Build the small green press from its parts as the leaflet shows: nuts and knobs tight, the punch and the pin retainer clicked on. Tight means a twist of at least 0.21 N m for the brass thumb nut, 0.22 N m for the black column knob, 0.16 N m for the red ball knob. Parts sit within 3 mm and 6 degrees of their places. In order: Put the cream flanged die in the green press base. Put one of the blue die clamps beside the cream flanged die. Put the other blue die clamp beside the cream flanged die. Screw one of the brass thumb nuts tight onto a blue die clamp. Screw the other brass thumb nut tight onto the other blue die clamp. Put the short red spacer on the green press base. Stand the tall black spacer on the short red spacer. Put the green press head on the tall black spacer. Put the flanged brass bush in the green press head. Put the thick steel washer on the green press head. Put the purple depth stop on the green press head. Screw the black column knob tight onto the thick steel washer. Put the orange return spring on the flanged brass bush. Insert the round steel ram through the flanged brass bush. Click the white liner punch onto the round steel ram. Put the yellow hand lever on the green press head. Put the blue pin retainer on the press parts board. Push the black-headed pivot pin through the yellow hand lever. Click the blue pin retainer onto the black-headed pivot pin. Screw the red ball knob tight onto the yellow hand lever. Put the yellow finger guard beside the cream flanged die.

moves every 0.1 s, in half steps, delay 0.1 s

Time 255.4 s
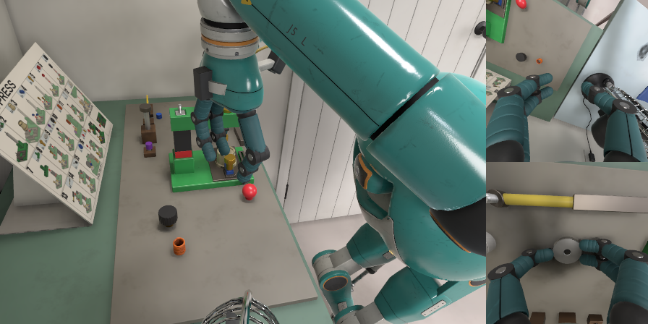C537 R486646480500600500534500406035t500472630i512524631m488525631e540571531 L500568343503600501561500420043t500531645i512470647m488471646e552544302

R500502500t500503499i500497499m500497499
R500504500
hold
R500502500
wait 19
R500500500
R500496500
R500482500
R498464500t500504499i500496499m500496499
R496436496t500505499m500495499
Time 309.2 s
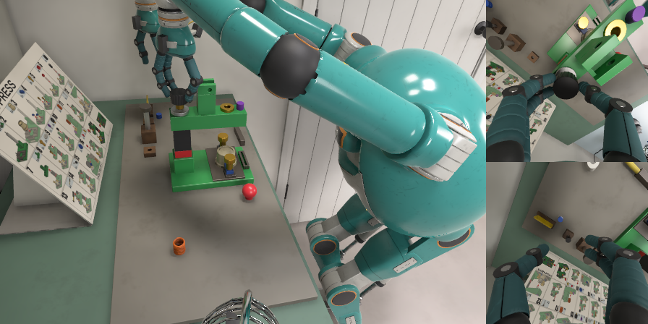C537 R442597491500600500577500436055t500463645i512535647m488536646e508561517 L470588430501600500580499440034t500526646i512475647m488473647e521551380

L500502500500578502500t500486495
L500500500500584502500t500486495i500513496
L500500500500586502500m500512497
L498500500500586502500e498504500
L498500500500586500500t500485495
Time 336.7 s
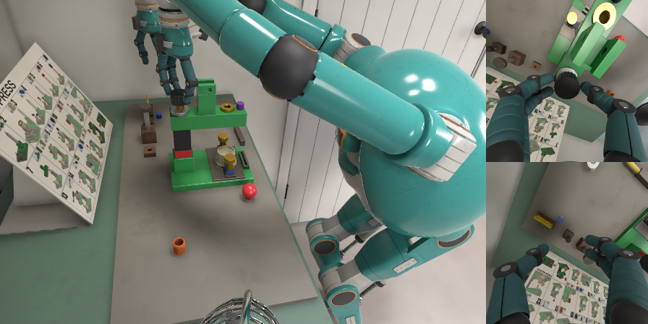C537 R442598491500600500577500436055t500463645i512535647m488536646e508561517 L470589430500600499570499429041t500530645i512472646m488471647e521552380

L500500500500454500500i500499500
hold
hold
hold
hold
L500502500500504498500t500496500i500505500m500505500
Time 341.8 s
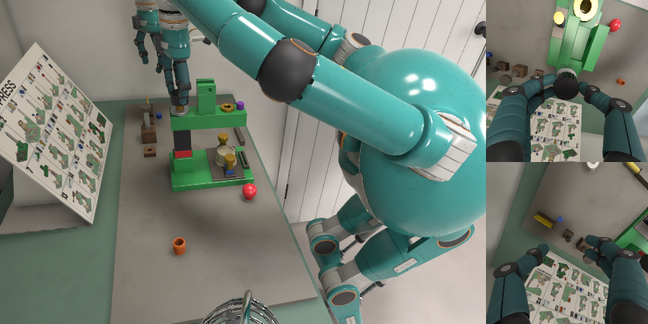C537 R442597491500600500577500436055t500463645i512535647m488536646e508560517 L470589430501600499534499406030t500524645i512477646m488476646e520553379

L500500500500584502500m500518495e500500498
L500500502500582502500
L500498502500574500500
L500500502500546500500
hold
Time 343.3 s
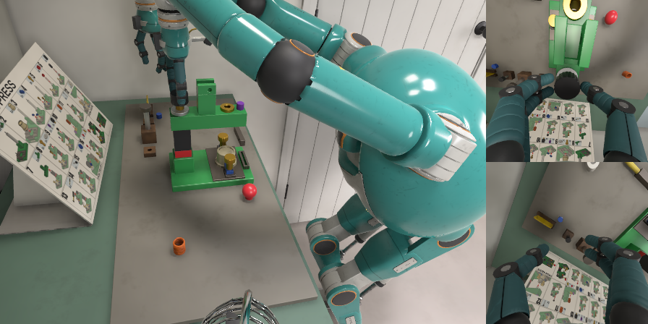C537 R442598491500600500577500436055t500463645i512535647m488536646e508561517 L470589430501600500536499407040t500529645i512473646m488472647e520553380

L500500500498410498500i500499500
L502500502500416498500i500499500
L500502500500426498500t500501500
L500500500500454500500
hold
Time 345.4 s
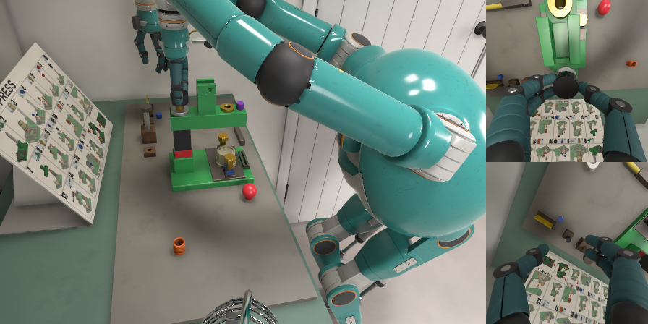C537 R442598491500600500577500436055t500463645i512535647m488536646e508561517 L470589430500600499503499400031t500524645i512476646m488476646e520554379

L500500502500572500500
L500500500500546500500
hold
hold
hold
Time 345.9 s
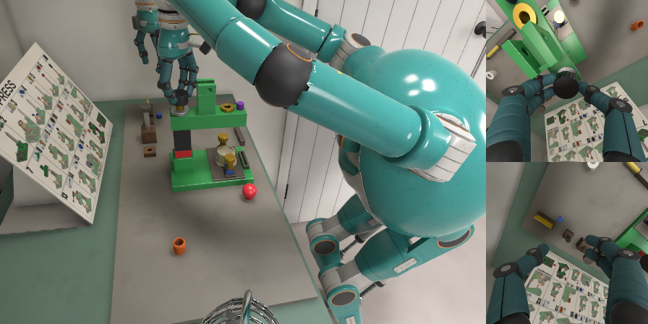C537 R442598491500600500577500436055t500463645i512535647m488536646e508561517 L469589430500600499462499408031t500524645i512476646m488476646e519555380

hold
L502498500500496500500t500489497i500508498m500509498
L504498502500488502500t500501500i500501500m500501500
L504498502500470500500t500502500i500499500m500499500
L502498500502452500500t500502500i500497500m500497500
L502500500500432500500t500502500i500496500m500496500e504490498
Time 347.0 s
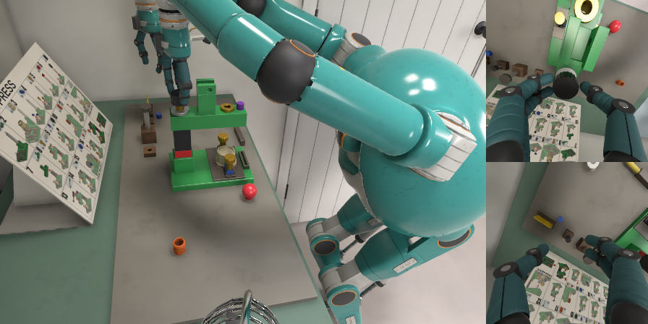C537 R442598491500600500577500436055t500463645i512535647m488536646e508560517 L470589430501600499551499414040t500529645i512472646m488471647e520553379

L500498500500416498500t500501500i500499500
L500500502502426498500
L500500502500456500500
L500500500500484500500
hold
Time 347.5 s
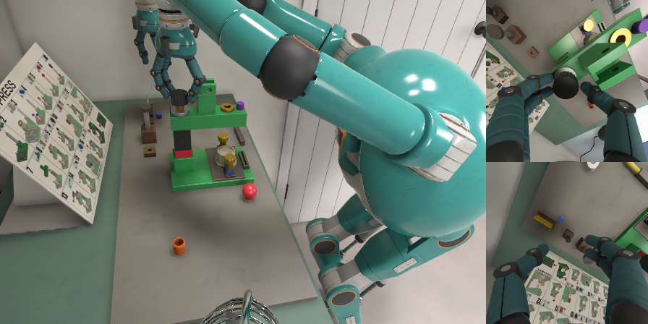C537 R442598491500600500577500436055t500463645i512535647m488536646e508561517 L470589430501600500590499457041t500530645i512471646m488471647e521552379

hold
hold
L500502498500504500500t500497500i500503500m500504500
L500502498500508500500t500495500i500505500m500505500
L500500500500512500500m500505500
L500500500500516500500t500496500i500505500m500501500
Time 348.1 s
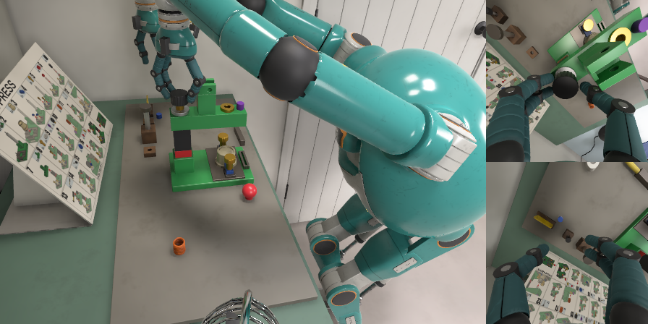C537 R442598491500600500577500436055t500463645i512535647m488536646e508561517 L470589430501600500589499455037t500528645i512473646m488473647e521552379

L502500500500532502500t500500501i500501500m500501500e500494500
L502500500500548502500t500492498i500506498m500507498
L500500500500566500500t500484494i500512496m500514496
L500500500500578500500t500478491i500517494m500518494
L500500500500584502500t500480492
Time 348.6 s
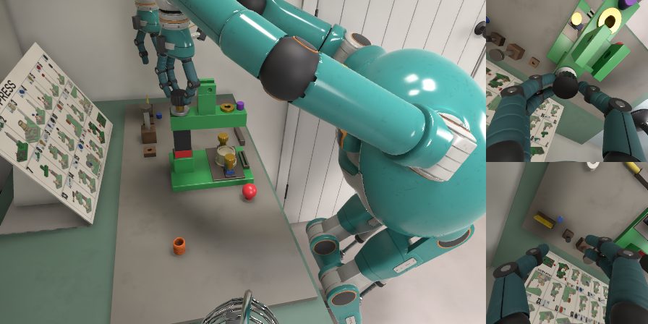C537 R442597491500600500577500436055t500463645i512535647m488536646e508561517 L470589430501600500567499426032t500524645i512475646m488475647e521552379

L500500500500586502500t500482493i500515496m500516495e498502500
L500498500498586502500t500486495i500511497m500513496
L500498502500584502500
L500500502500582500500
L500500500500574500500t500484495i500512497m500514496
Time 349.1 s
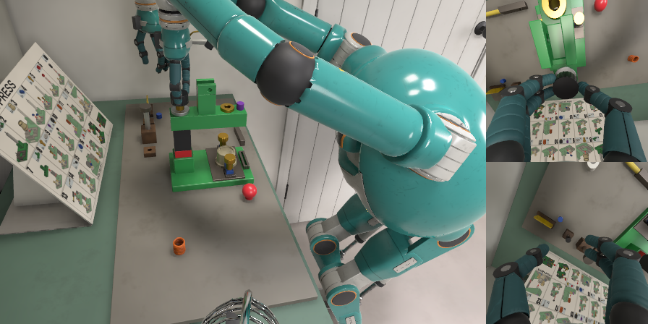C537 R442598491500600500577500436055t500463645i512535647m488536646e508561517 L470589430500600499496499400031t500524645i512476646m488476646e520554379

L500498502500546500500t500485495i500511497m500513496e502500500
Lt500483494i500513497m500514496
Lt500481493i500514496m500516495
Lt500479492i500516496m500517495
Lt500484495i500512497m500513497
L502498502500496500500t500494498i500504499m500504499
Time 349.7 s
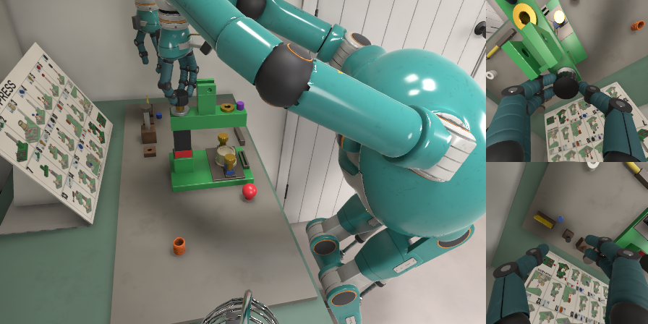C537 R442598491500600500577500436055t500463645i512535647m488536646e508561517 L470589430500600499462499407031t500524645i512476646m488476646e520555379

L502498502500488500500t500501500i500499500m500499500
L502498502500470500500t500502500i500497500m500498500
L502498500500452500500t500503500i500496500m500496500
L502500500500434500500
L500500500500418500500e504490500
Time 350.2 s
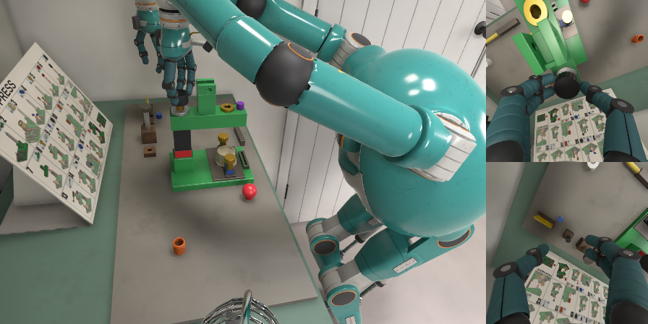C537 R442598491500600500577500436055t500463645i512535647m488536646e508561517 L470589430500600499482499402037t500528645i512474646m488474647e520554379

L500500500500412498500
L500500498500410498500t500501500i500499500
L500502500500410498500e506492500
L500500500500410500500t500501500i500499500m500499500
L500498500500416500500
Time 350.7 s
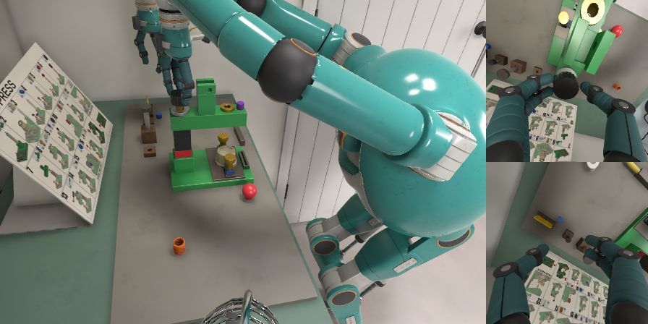C537 R442598491500600500577500436055t500463645i512535647m488536646e508561517 L470589430501600499558499418040t500529645i512472646m488472647e521552379

L500500500500428498500
L500500500500456498500
L500500500500484500500
hold
hold
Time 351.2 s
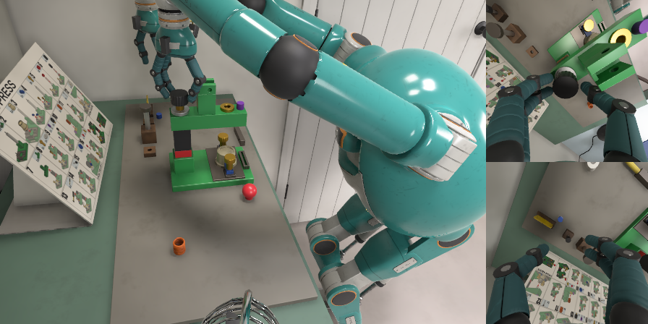C537 R442598491500600500577500436055t500463645i512535647m488536646e508561517 L470589430501600499590499457041t500530645i512471646m488471647e521552379

L500500500500504500500t500496500i500504500m500505500
L500502500502506500500t500495500i500505500
L500502500502510500500m500505500
L500500500500518500500t500495500i500505500m500500499
L500500500500532500500t500496499i500503499m500504499e500498504
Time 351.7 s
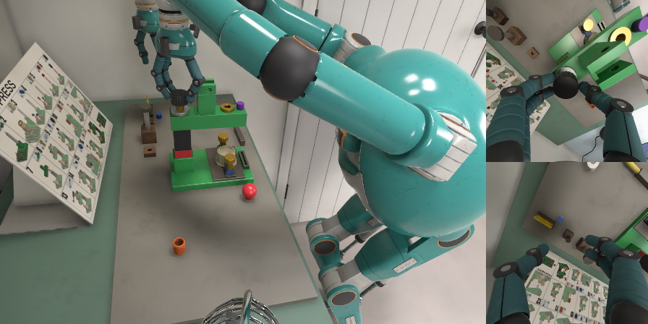C537 R442598491500600500577500436055t500463645i512535647m488536646e508561517 L470589430501600500589500453035t500526645i512474647m488474647e521552379

L500500500500548500500t500488496i500509497m500510497
L500500500500566502500t500481492i500515495m500517495
L500500500500578502500t500480492i500516495m500517495
L500500500500584502500t500479492i500516495m500517495e496504500
L500498500500586502500
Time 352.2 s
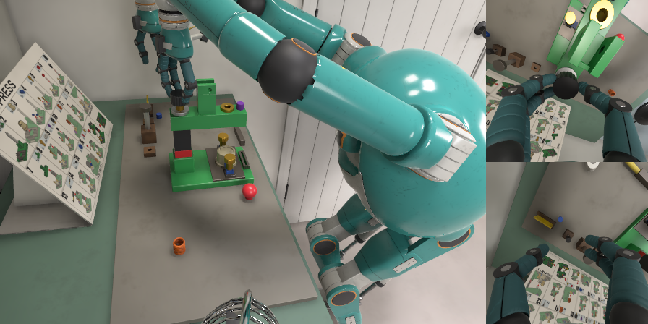C537 R442597491500600500577500436055t500463645i512535647m488536646e508561517 L470589430500600500556500417031t500524645i512476646m488475646e520553379

L498498500500586502500
L498498502500586500500
L500498502500582500500e500500504
L500498502500572502500
L500498502500546502500
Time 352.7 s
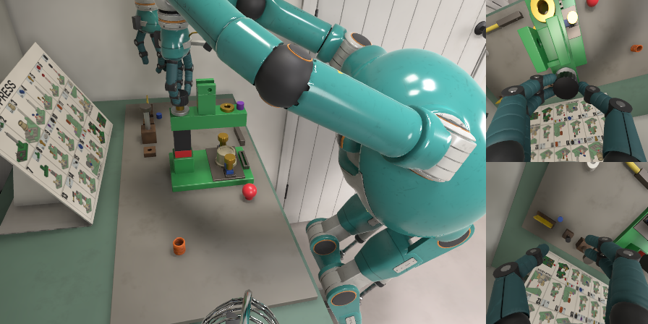C537 R442598491500600500577500436055t500463645i512535647m488536646e508561517 L470589430500600499482500402030t500524645i512476646m488476646e520555379

hold
hold
hold
L500498504500496500500t500490497i500508498m500509498
L500498504500488500500t500501500i500501500m500501500
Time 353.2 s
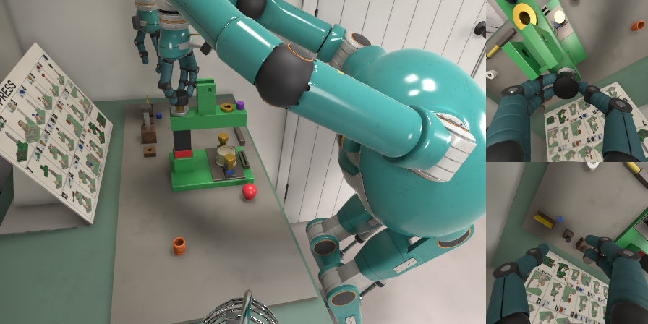C537 R442597491500600500577500436055t500463645i512535647m488536646e508561517 L470589430500600499462499407031t500524645i512476646m488476646e520555379

L500498504500470500500t500501500i500498500m500498500
L500498502500452500500t500502500i500497500m500497500
L502498500500432498500t500501500i500496500m500496500
L502500500500418498500e504490502
L500500500500412498500t500500499
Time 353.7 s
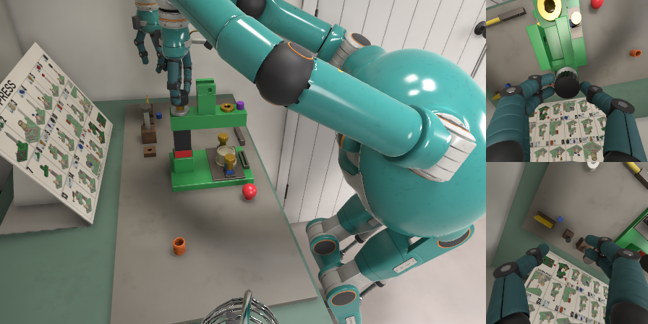C537 R442598491500600500577500436055t500463645i512535647m488536646e508561517 L470589430500600499503499400038t500528645i512473646m488473646e520554380

L500500500500410500500
L500500500500410498500
L502500500500412498500e504490500
L502500500500416498500
L500500500500426500500t500501501
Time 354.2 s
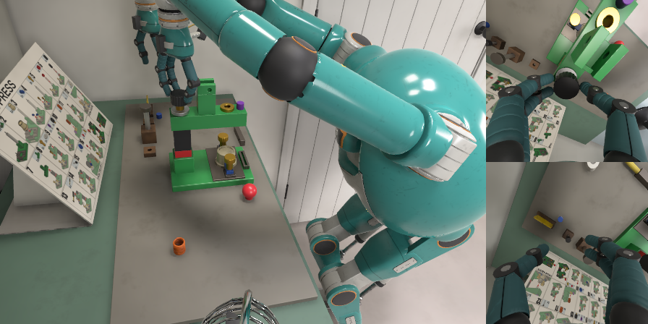C537 R442597491500600500577500436055t500463645i512535647m488536646e508561517 L470589430501600500575499434039t500528644i512472646m488472646e521552380

L500500500500454500500i500499500
L500500500t500502501
hold
hold
L500500500500502500500t500495500i500504500m500505500
L500502498500506500500
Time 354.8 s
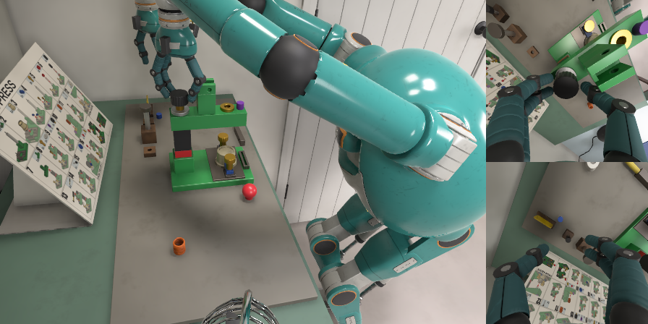C537 R442598491500600500577500436055t500463645i512535647m488536646e508560517 L470589430501600500590499457041t500530646i512472646m488472646e521551379

L500502498500508500500t500495500
L500500500500510500500t500495500i500504500m500499500
L500500500500514500500t500495499i500503500m500504499
L500502500500522500500t500487496i500509498m500510497
L500502498500534500500t500480492i500515495m500517495
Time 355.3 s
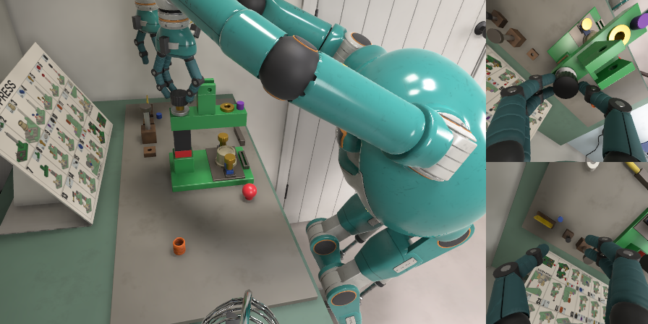C537 R442597491500600500577500436055t500463645i512535647m488536646e508560517 L470589430501600500587499450034t500525646i512475647m488474647e521552379

L498500500500542500500t500479492i500516495m500518495e500500504
L498500500500542500500t500479492i500516495m500519495
L500500500500536500500m500518495
L500500500500522500500
hold
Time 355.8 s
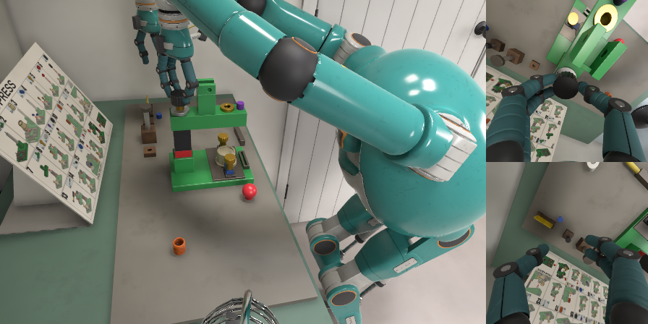C537 R442597491500600500577500436055t500463645i512535647m488536646e508561517 L470589430501600500565499424031t500524645i512476646m488475646e521553379

hold
hold
hold
L498498500500522502500
L498498500500542502500
L498498500500546500500
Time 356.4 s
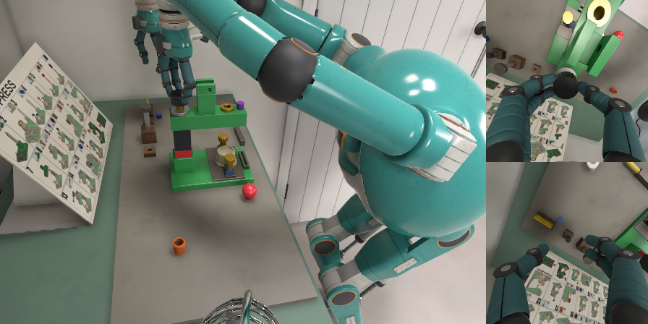C537 R442597491500600500577500436055t500463645i512535647m488536646e508561517 L470589430500600499554499416031t500524645i512476646m488475646e520553379

L498498500500544500500
L498498500500538502500e502494500
L498498500500532502500
L498498500500518500500
L498498502500508500500
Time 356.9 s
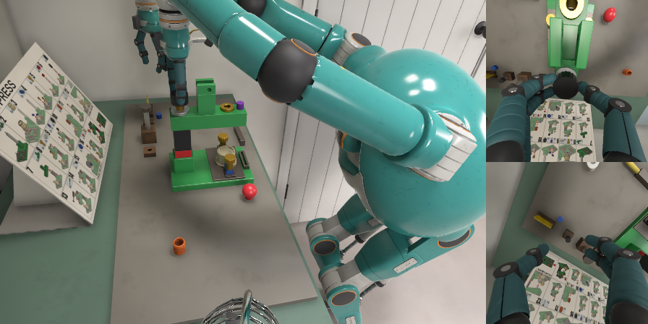C537 R442597491500600500577500436055t500463645i512535647m488536646e508561517 L470589430500600499523499403031t500524645i512476646m488475646e520553379

hold
hold
hold
L498498500500516500500
L498498502502532500500
L498498502502540500500
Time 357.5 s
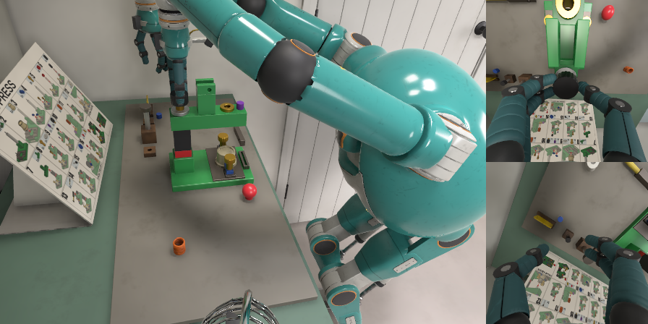C537 R442597491500600500577500436055t500463645i512535647m488536646e508561517 L470589430500600499518499402031t500524645i512476646m488475646e520553379

L498498502500538502500
L498498502500534502500
L498498502500528502500
L498498502500518500500
hold
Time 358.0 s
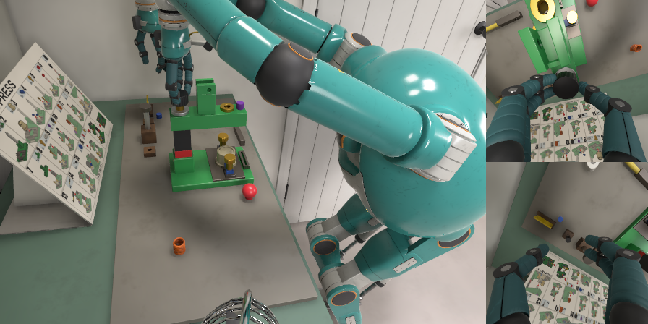C537 R442597491500600500577500436055t500463645i512535647m488536646e508561517 L470589430500600499487499401031t500524645i512476646m488476646e520555379

hold
hold
hold
L498496502502514500500
L498496504502526502500
L498496504502528502500
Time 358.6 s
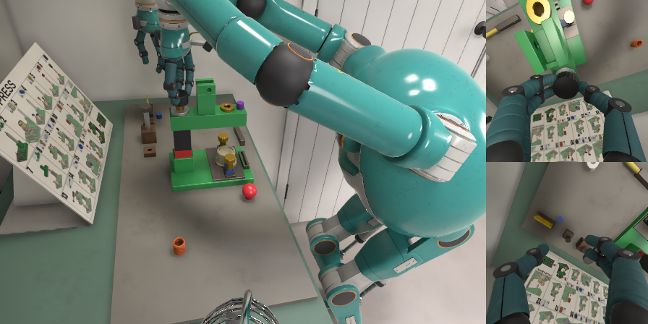C537 R442597491500600500577500436055t500463645i512535647m488536646e508561517 L470589430500600499480499402031t500524645i512476646m488476646e519555379

L498496504500526502500
L498496504500524500500
L498496504500520500500
L498496504502512500500e504492502
L500496504502506502500
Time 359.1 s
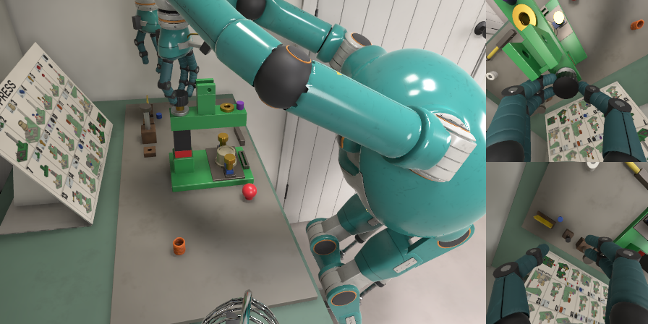C537 R442597491500600500577500436055t500463645i512535647m488536646e508561517 L469589430500600499460499408031t500524645i512476646m488476646e519556380

hold
hold
hold
L500500500500500500500
hold
hold
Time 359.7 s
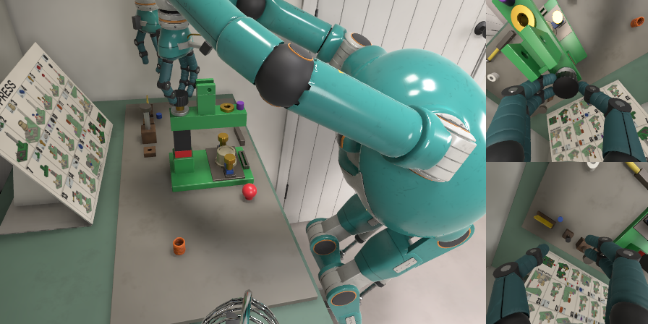C537 R442597491500600500577500436055t500463645i512535647m488536646e508561517 L469589430500600499459499409031t500524645i512476646m488476647e520555379

hold
L500498502t500487496i500509498m500511497
L500496502500504500500t500498500i500502500m500502500
L498496504t500501500i500499500m500499500
Lt500502500i500498500m500498500
Lt500503499i500496499m500496499
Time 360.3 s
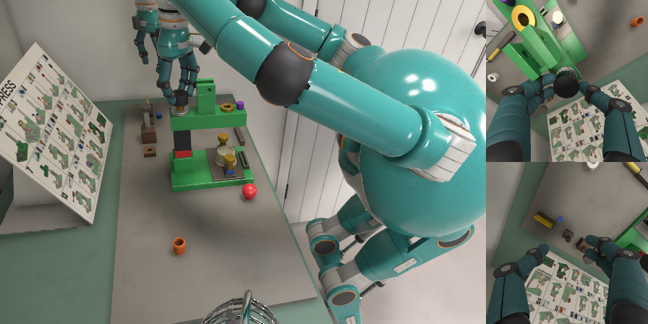C537 R442598491500600500577500436055t500463645i512535647m488536646e508561517 L469589430500600499458499409035t500527646i512475647m488475647e520555380

Lt500505500i500494500m500494500
Lt500506499i500494500
hold
Lt500502500m500498500
hold
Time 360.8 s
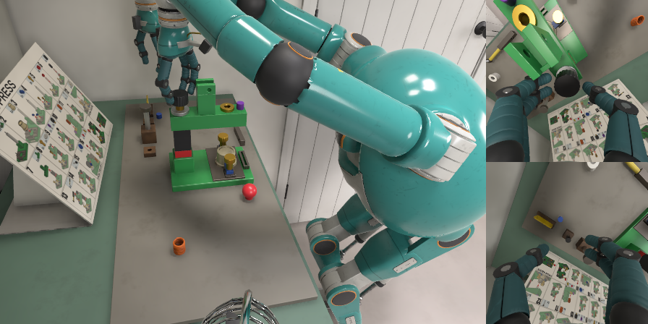C537 R442598491500600500577500436055t500463645i512535647m488536646e508561517 L469589430500600499458499409048t500533645i512468646m488468647e520554380

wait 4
L500492500
L500476500
L502462492
L502458470
L505472442
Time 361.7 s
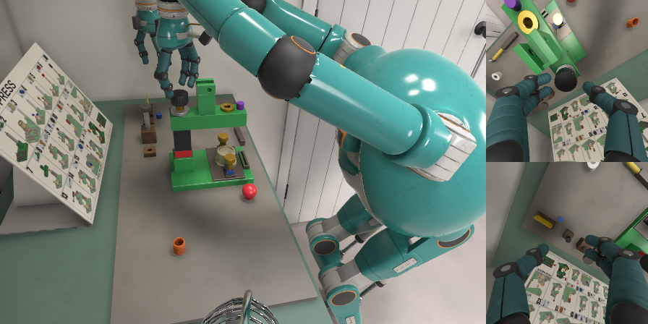C537 R442598491500600500577500436055t500463645i512535647m488536646e508561517 L470583429500600499458499409048t500533646i512468646m488468647e520553381

L507506411e517490413
L508534391e522502389
L510544385e524514389
L510546387
L510542387
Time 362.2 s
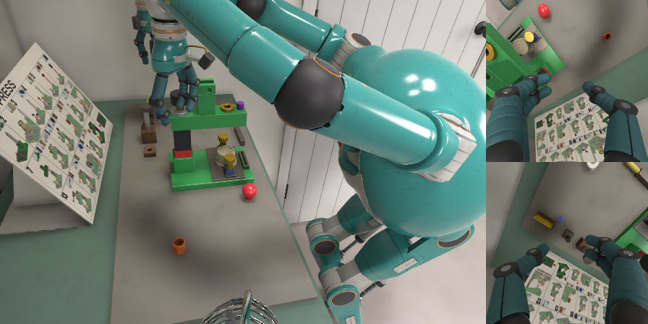C537 R442598491500600500577500436055t500463645i512535647m488536646e508561517 L472588403500600499458499409048t500533646i512468646m488468647e525552359

L508542387
L508544387e538524422
L508554393e540526428
L509572409e535532438
L506588436e525540451
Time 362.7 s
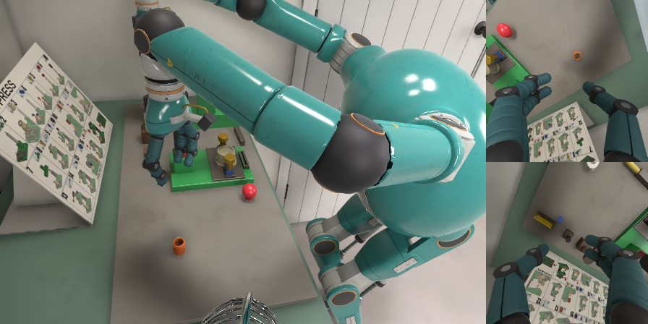C537 R442598491500600500577500436055t500463645i512535647m488536646e508561517 L474601374500600500458500409048t500533646i512468646m488468647e535560336

L502596466e514538467
L499592488
L502572498
L502548500
L500530502
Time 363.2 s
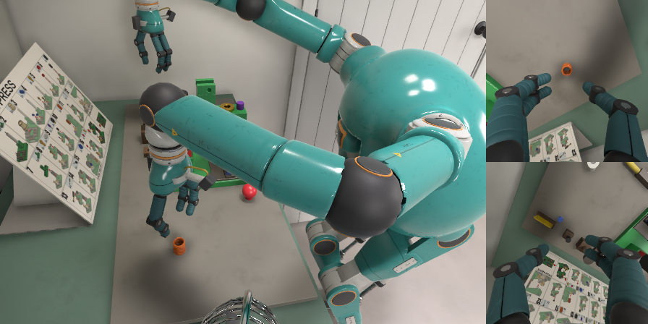C537 R442598491500600500577500436055t500463645i512535647m488536646e508561517 L475623367500600499457500410048t500533646i512468646m488468647e539569328

L500518502
hold
hold
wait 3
L500512498500498498500t500495500i500505500m500505500
L502526498
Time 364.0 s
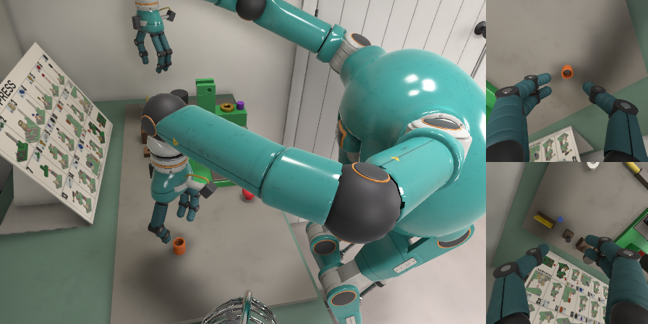C537 R442597491500600500577500436055t500463645i512535647m488536646e508561517 L475626367500600499457500410048t500533646i512468646m488468647e539571327

L504538498t500498500i500501500m500502500
L504542498500498500500t500491498i500506499m500507499
L502540498t500497499i500502500m500503499
L502534500t500492498i500506499m500506499
L500522500t500503501i500499501m500498501
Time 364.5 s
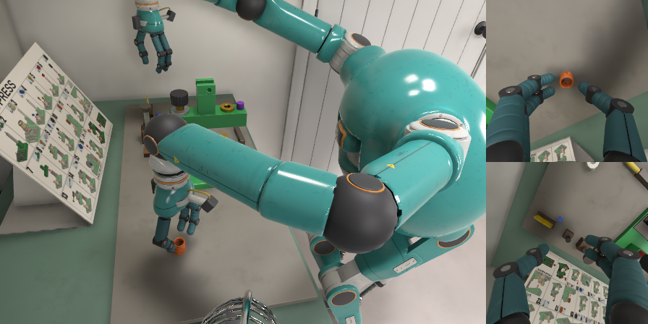C537 R442598491500600500577500436055t500463645i512535647m488536646e508561517 L475636367501600499459500409033t500525644i512474646m488475646e538575327

L500514500m500498501
hold
hold
Lm500499500
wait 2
Lt500495500i500506500m500505500
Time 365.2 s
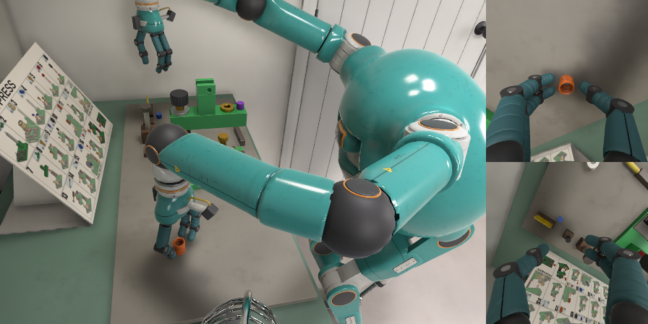C537 R442598491500600500577500436055t500463645i512535647m488536646e508561517 L475639367501600499459500409037t500528645i512473647m488473647e538576326

hold
Lt500495500m500506500
Lt500495500i500506500m500506500
Lt500495500i500506500m500506500
Lt500495500i500506500m500506500
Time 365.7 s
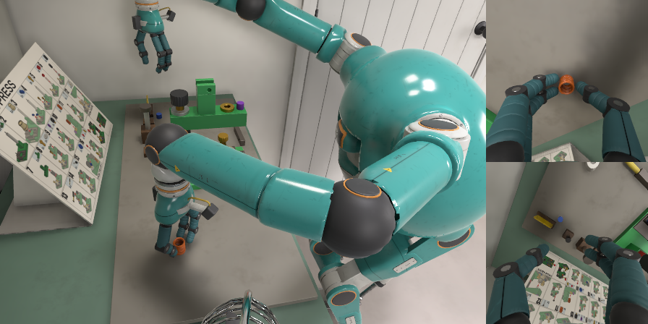C537 R442598491500600500577500436055t500463645i512535647m488536646e508561517 L475639367501600499459500409023t500521645i512481647m488480647e538576326

Lt500495500i500506500m500506500
Lt500501500i500506500m500501500
Lt500497499i500503499m500503499
Lt500490496i500507497m500508497
Lt500483493i500510495m500512495
